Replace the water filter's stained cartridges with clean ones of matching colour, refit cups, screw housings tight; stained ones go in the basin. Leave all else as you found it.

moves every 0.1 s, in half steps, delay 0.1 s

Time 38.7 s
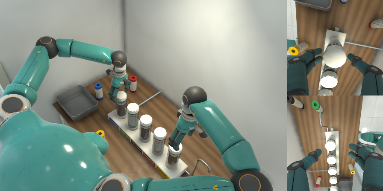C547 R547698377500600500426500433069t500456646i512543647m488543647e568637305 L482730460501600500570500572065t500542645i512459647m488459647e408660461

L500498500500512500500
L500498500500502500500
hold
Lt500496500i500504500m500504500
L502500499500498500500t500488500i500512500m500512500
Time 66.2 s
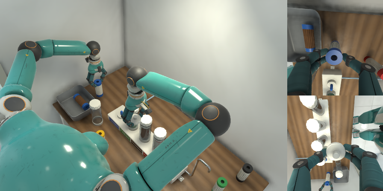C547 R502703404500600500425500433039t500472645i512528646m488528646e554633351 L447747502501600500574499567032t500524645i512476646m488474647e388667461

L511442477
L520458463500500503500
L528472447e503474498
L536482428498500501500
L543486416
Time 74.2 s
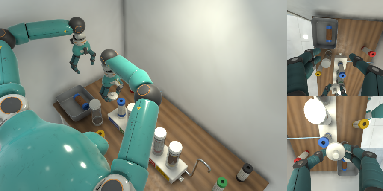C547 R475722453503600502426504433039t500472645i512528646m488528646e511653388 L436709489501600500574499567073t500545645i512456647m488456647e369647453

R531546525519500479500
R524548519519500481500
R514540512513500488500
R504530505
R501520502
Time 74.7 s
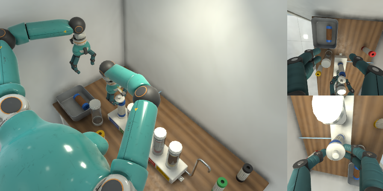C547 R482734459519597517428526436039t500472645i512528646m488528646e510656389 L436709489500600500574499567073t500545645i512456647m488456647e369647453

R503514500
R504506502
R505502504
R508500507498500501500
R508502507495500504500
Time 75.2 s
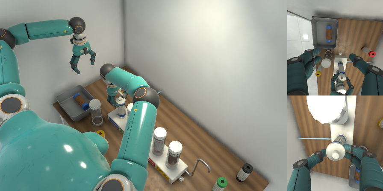C547 R483737460519596518428526436039t500472645i512528646m488528646e510658389 L436709489501600500574499567073t500545645i512456647m488456647e369647453

R506502505490500510500
R504504505485500516500
R502504503484500519500
R501504502486500518500
R502504503486500515500
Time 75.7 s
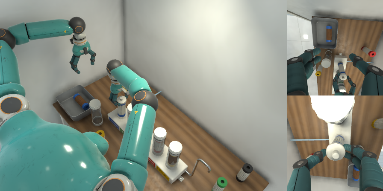C547 R484738461509599508426512434039t500472645i512528646m488528646e509664390 L436709489500600500574499567073t500545645i512456647m488456647e369647453

R501504502488500511500
R499504498493500508500
R498502497
R499504498
R500506500
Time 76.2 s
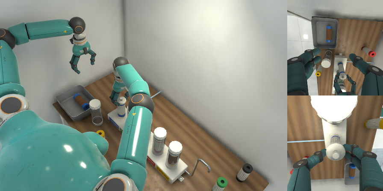C547 R484739461499600499426499433039t500472645i512528646m488528646e506668391 L436709489501600500574499567073t500545645i512456647m488456647e369647453

hold
R500506500 L501502502
hold
hold
R500498500
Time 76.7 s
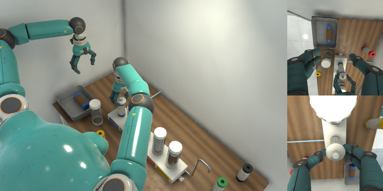C547 R484739461499600500426499433039t500472645i512528646m488528646e506668391 L436709489500600500574500567073t500545645i512456647m488456647e369648454

R500488500
R500480500 L500498500
R500478500
R502488499
hold
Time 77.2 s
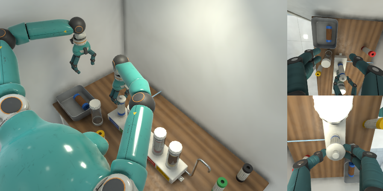C547 R484735461499600500426499433039t500472645i512528646m488528646e507666391 L436709489501600500574499567073t500545645i512456647m488456647e369647454

R500500500
hold
R500502500
R500510500
R500522500
R500522500
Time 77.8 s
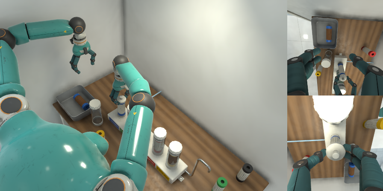C547 R484737460499600500425499433039t500472645i512528646m488528646e507666391 L436709489501600500574499567073t500545645i512456647m488456647e369647454

R500514500
R500506500
hold
hold
hold
R500504500t500535485i500471489m500470488
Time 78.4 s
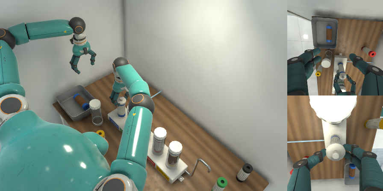C547 R484739461499600500425499433039t500472645i512528646m488528646e507668391 L436709489500600500574499567073t500545645i512456647m488456647e369647454

R500502500500498500500t500514496i500488497m500488497
Rt500499500i500501500m500501500
R500498500t500498500i500502500m500502500
R500486500t500497500i500503500m500503500
R500472500t500497500i500503500m500503500
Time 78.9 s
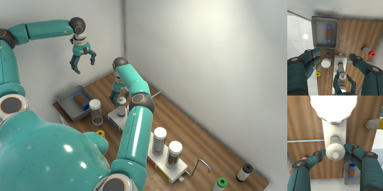C547 R483738461499600500426499433044t500469645i512530646m488530646e507668391 L436709489500600500574500567073t500545645i512456647m488456647e369648454

R498454497t500494500i500506500m500506500
R490450490m500504500
R473466477m500503501
R459490468i500501501
R465506473
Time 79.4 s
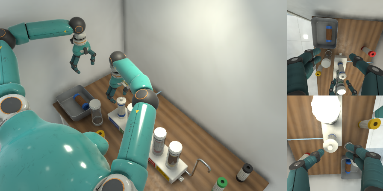C547 R479729457499600500426499433056t500463645i512536646m488535646e509661390 L436709489501600500574499567073t500545645i512456647m488456647e369647453

R478516484
R492520493
R499518498
R500516500
R500522500t500500501
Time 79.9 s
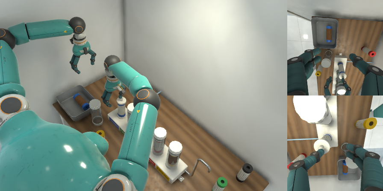C547 R476732454500600500426500433056t500463645i512536647m488536647e511660389 L436709489501600500574499567073t500545645i512456647m488456647e369647453

R500522500497500500500
R499524498
R499524498497500502500t500498502
Rt500497502
hold
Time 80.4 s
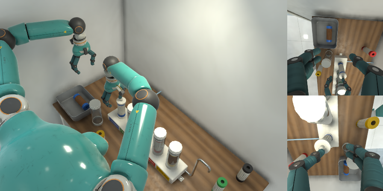C547 R476732455502600502425503433054t500465644i512536647m488536647e510660390 L436709489500600500574500567073t500545645i512456647m488456647e369648454

Rt500496503
R500520497t500493503i500503500m500503500 L501500502
R500510497t500492503 L506506491
R504496495t500491502i500503500 L512514479
R513474483 L521526457
R521454467 L530536436500502500500
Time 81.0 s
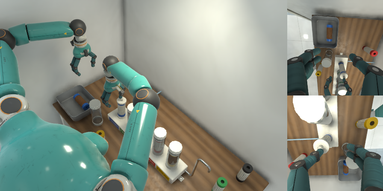C547 R475731454501600501426502433062t500459647i512538647m488538647e511660390 L437711486500600500574500567073t500545645i512456647m488456647e369648454

R531448445t500502499 L533544421
R541456425 L534550415
R548466417t500504499 L535550419498500501500
R550468413t500502499e580454443 L532546426
R551470410 L522534446
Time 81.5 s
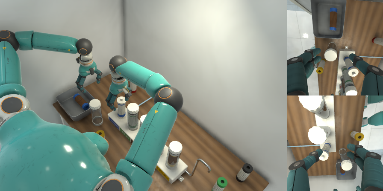C547 R485720438500600500426500433063t500459646i512538647m488538647e530648380 L446723466500600500575500567073t500545645i512455647m488456647e372651456

R551470410 L513520468
R550470413 L506510485
R550470413
R548472417
R542474426
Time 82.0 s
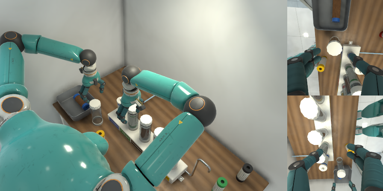C547 R498711413499600500426500433062t500460646i512538647m488538647e550638361 L449728457500600500575500567073t500545645i512455647m488456647e376653457

R531482447499500498500
R519490469
R509496486
hold
hold
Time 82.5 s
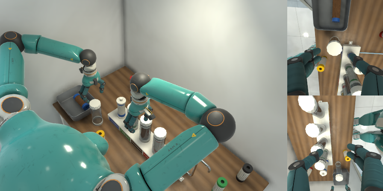C547 R505706400500600500426500433062t500460646i512538647m488538647e557635348 L449728457500600500575500567073t500545645i512455647m488456647e376653457

hold
L500510500e503496500
L500522500
L502538499
R500500500 L500550497
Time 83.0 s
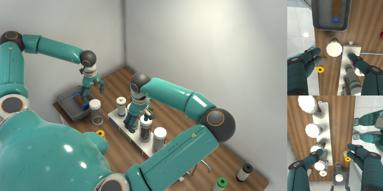C547 R505707400500600500426500433062t500460646i512538647m488538647e557635348 L449730457500600500575500567073t500545645i512455647m488456647e377653457

L500552497
L500544500
L500532500
L500520500
L500512500
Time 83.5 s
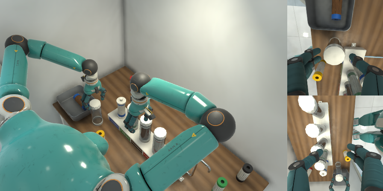C547 R505707400500600500426500433062t500460646i512538647m488538647e557635348 L449742457500600500575500567073t500545645i512455647m488456647e379658459

hold
hold
hold
Lt500491500i500508500m500508500
Lt500488500i500512500m500512500
Lt500488500i500512500m500512500
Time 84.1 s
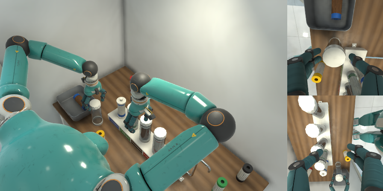C547 R505707400500600500426500433062t500460646i512538647m488538647e557635348 L449743457500600500575500567066t500542645i512458647m488459647e379659459

Lt500490500i500511500m500511500
Lt500489498i500508499m500509499
Lt500473491i500520495m500521495
Lt500458480i500532488m500532488
Lt500458479i500533487m500534487
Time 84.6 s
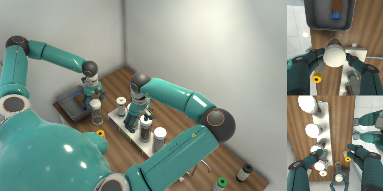C547 R505707400500600500426500433062t500460646i512538647m488538647e557635348 L449743457500600500575500567048t500532645i512467647m488467647e379659459

L500494500t500458480i500535487m500536487
L499482498t500459481i500534488m500535488
L500462500t500460482i500533488m500534488
L502438499t500461482
L504422502500480500500t500461483i500533489
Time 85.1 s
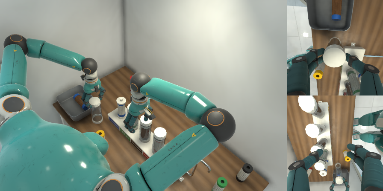C547 R505707400500600500426500433062t500460646i512538647m488538647e557635348 L449737457500600500575500567047t500531644i512468646m488467647e378657459

L509416506500446500500i500532489m500533489e498460491
L518418511500418500500e510458493
L529422516500406500500
L537424520500402500500
L539426523500402500500
